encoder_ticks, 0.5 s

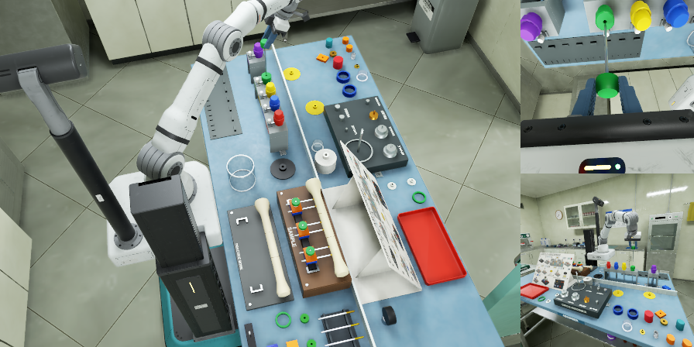R joints 49 50 52 18 99 -140, 520 -426 317, 0 47 -88, -100 0 0, 30. Torso joints 614. Base. Camera -826 -175 1466, 56 -8 -82, -21 -98 -5
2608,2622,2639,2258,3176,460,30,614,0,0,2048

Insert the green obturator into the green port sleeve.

2607,2629,2669,2257,3140,448,0,614,0,0,2048
